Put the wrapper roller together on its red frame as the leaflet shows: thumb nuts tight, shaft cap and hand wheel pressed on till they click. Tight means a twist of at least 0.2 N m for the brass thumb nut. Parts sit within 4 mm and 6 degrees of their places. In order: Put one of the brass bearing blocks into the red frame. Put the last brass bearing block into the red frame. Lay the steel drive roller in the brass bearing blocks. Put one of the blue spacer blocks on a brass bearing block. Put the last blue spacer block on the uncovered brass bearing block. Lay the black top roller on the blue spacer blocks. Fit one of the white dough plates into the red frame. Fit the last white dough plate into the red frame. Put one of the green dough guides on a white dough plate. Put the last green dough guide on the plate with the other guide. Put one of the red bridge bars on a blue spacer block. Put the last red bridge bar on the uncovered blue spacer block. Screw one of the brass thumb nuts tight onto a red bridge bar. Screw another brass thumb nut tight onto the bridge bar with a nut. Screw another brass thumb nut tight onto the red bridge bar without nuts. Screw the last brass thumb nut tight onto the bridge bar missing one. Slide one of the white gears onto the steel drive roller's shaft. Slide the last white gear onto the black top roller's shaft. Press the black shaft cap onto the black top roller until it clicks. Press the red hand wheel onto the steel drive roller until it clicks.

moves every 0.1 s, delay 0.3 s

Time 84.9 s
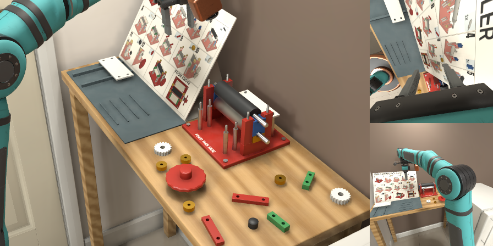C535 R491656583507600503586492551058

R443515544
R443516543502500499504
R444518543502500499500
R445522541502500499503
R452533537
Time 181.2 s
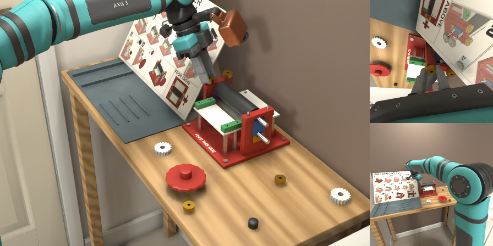C535 R514675550537591480547500588023

R500499499500501500510
hold
hold
R500499499500501500500
hold
hold
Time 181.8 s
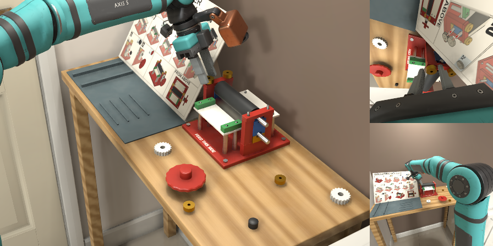C535 R514675550537591479548500588033

R499485499
R499474496500498501500
R501469483501490503500
R504474467502481505503
R507484452503473507500
R507490445503468508500
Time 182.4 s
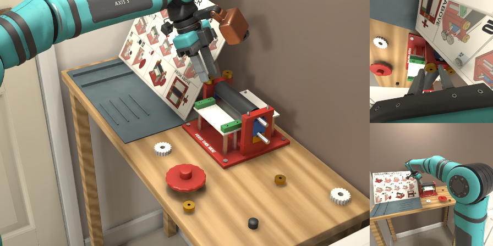C535 R514671550537591479548501588033

R509495443503466509500
R511498443502465509500
R515500445501465509500
R519503447500465509503
R524505449499465509500
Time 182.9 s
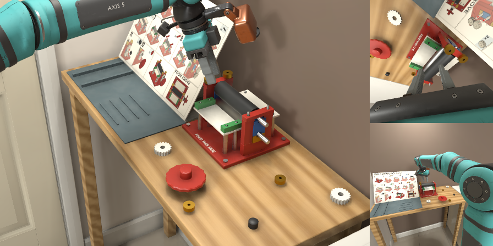C535 R517666531531595496512501599036

R528507452498465510500
R534510455496465509500
R539513457495465509503
R545517460494465508500
R549519462494465508500
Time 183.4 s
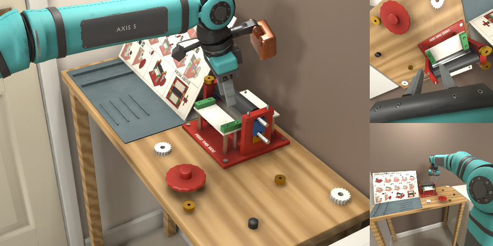C535 R526667511517598507464500593039

R549526464494466507500
R546534467494469506500
R537546474495475504500
R526553481496482503500
R514551489
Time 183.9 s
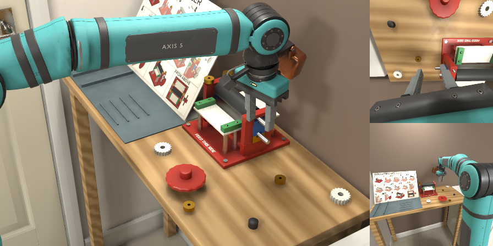C535 R545675496504600504425500566042

R506542494498495500500
R501527498
hold
hold
hold
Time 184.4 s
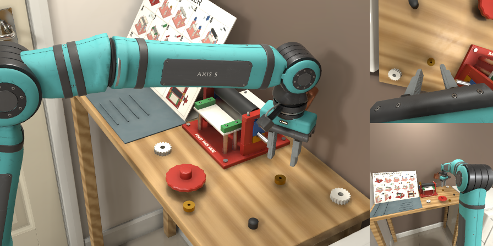C535 R554694490500600500413499550042

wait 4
R498498501
hold
hold
R499511502
R499522502
R499529502
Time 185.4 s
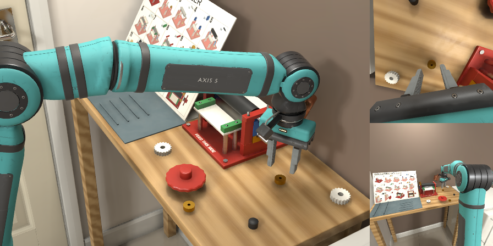C535 R554697490500600500413500550042

R499526501
R499516501
R498508500
hold
hold
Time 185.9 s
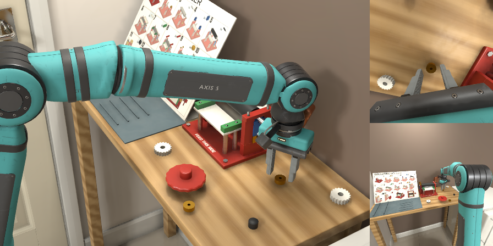C535 R554705490500600500413500550042

hold
R499499500500500500471
hold
hold
hold
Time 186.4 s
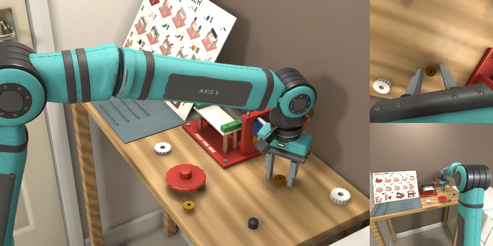C535 R554707490500600500413500550040

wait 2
R499485501
R499469501
R497449503
R494437506
R488433514
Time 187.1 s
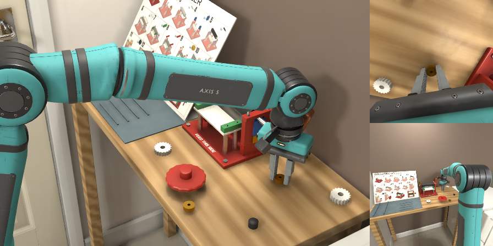C535 R554704491500600500413500550023

R481435524
R473443534
R467449542
R462456546
R462463547
